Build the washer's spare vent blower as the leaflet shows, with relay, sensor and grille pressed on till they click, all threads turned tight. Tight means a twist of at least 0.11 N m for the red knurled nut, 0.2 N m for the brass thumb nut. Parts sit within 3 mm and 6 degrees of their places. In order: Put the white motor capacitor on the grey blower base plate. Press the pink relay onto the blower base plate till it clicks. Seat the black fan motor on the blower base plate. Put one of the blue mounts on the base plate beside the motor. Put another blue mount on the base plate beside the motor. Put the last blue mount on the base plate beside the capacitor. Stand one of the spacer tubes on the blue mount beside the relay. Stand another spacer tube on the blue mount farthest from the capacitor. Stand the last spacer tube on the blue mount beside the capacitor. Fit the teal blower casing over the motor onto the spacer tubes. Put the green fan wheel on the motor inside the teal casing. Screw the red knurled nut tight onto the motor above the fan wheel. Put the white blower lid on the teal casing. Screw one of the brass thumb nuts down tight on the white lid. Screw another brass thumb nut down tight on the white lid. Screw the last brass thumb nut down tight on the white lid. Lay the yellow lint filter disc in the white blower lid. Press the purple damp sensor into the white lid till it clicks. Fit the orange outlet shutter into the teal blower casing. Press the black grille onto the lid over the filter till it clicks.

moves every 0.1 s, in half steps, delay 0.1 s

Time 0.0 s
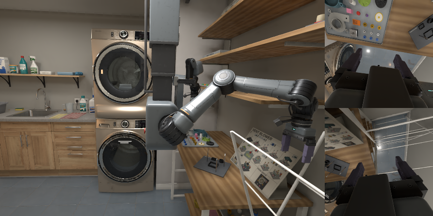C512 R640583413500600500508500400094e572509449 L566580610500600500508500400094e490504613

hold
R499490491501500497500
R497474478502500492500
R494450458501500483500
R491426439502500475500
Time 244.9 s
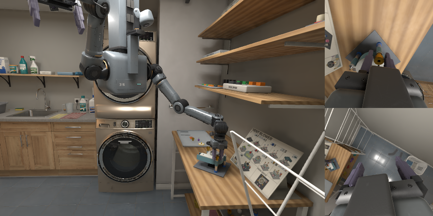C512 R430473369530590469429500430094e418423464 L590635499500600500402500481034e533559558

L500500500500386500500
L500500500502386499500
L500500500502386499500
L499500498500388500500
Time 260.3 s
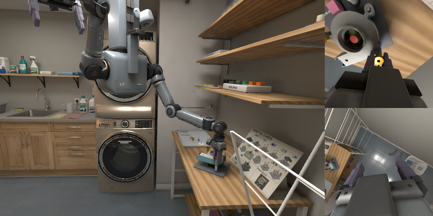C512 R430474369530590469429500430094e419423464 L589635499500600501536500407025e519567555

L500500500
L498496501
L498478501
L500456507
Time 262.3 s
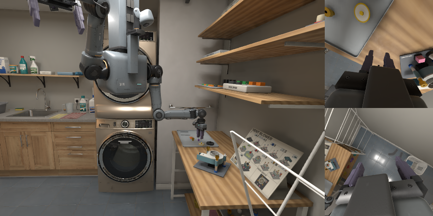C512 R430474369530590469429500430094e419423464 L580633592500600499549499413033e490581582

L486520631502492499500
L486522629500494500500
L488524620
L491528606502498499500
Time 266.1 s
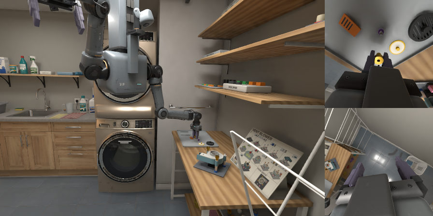C512 R430474369530590469429500430094e419423464 L579647623499600500568501427025e496580592

L536476376499424498500
L536476376500422500500
L536476376500422500500
L539476377500420500500
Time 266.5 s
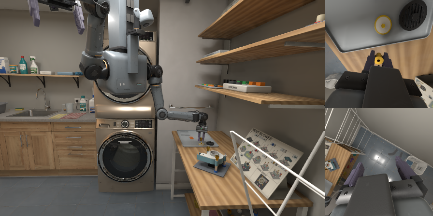C512 R430474369530590469429500430094e419423464 L587642596500600500597500475025e497580586

L536476376500420500500
L536476376499422498500
L536476376499420498500e549484461
L534476377498420501500e554478455
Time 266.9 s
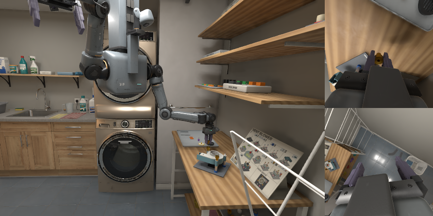C512 R430474369530590469429500430094e419423464 L595637569500600500594500535025e506578580

L537476378498422501500
L537476378500422500500
L536476376500422500500
L534476380500432500500
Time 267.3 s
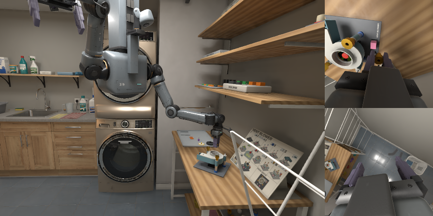C512 R430474369530590469429500430094e419423464 L602632542500600500558500582025e519571567

L532476385500450500500
L527488410501470497500
L518504443499486498500
L506514472
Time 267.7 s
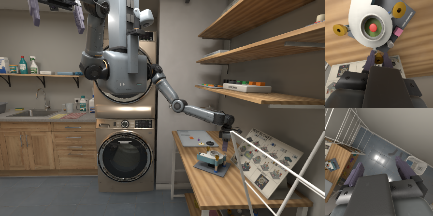C512 R430473369530590469429500430094e419423464 L609628519501600500528500596025e530557548

L502508489500500500500
hold
hold
hold
hold
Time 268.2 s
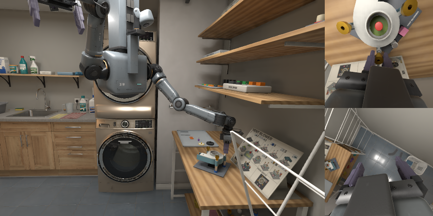C512 R430474369530590469429500430094e419423464 L609630517500600500527500596025e532553545

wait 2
L500502500
L498506501
L498510501
L500510500
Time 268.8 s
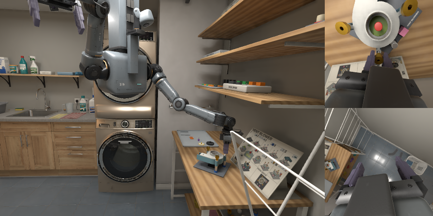C512 R430474369530590469429500430094e419423464 L609631517500600500527500596025e532554545

L502508499
L500508500
L500510500
L500510500
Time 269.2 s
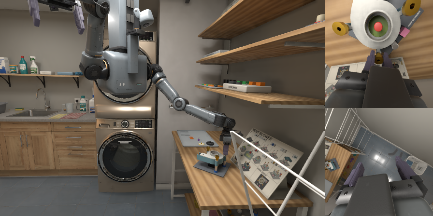C512 R430474369530590469429500430094e419423464 L609633517500600500527500596025e532553545

L500506500
hold
L500502500
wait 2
L500504500500548500500e492516517
L501504502500596500500
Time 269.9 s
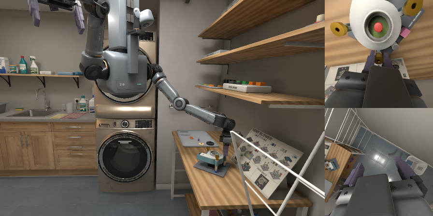C512 R430474369530590469429500430094e419423464 L609634517500600500527500596025e532553545

L501504502500612500500
L501504502500614500500
L500504500500616500500
L500504500500616500500
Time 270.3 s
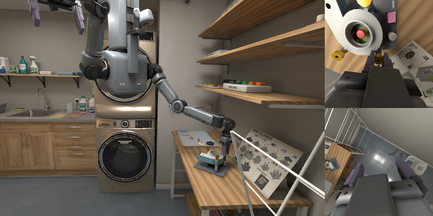C512 R430474369530590469429500430094e419423464 L609634517500600500587500550025e530558551

L500504500500616500500
L500504500500616500500
L500504500500616500500
L500504500500616500500
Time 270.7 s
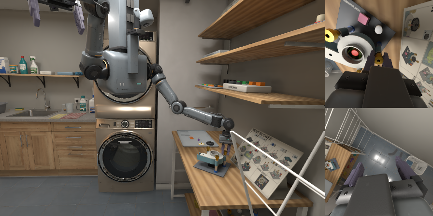C512 R430474369530590469429500430094e419423464 L609634517500600500594500467025e530561557

L500504500500616500500
L502504499500616500500e526488521
L502504499502616499500
L502504499501616497500
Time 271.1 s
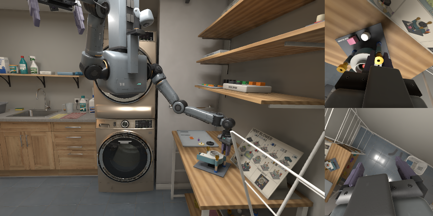C512 R430474369530590469429500430094e419423464 L609634517499600500525500403025e535559562

L502504499500616500500
L500504500500616500500
L500504500499616498500
L500504500500616500500
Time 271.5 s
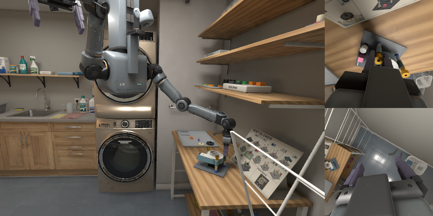C512 R430474369530590469429500430094e418423464 L609634517500600500452500412025e539555563

L500504500500616500500
L500504500500616500500
L500504500500616500500
L500504500500616500500
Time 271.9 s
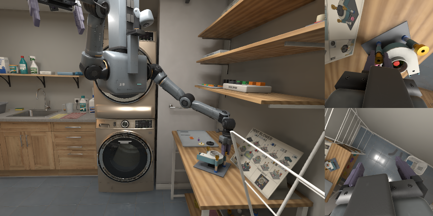C512 R430474369530590469429500430094e418423464 L609634517500600500402500480025e546548563

L500504500500616500500
L500504500499616498500
L500504500499616498500
L500504500500616500500
